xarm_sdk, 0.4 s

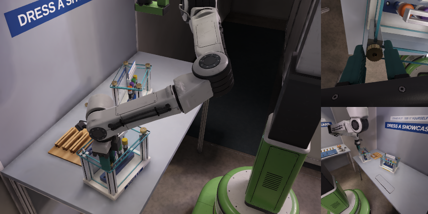R 450 465 187, 0 0 -100, 21 -98 0, 32. Base. Camera 37 965 906, 32 -72 -61, -91 -42 1
arm.set_servo_cartesian([450.2, 465.2, 186.7, 179.7, 0.0, 12.0])
arm.set_gripper_position(288)
base.move(0.0, 0.0, 0.0)

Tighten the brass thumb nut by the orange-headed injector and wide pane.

arm.set_servo_cartesian([450.2, 465.1, 186.7, 179.7, 0.0, 11.8])
arm.set_gripper_position(0)
base.move(0.1, 0.0, 0.0)
